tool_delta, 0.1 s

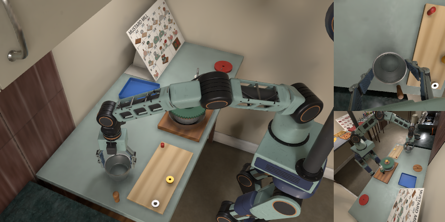R -189 1010 697, -1 100 0, 100 1 -4, 103. Base. Camera 1070, 0 72 70, 100 0 0

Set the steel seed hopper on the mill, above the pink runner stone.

R503503482500500500490 B500500500
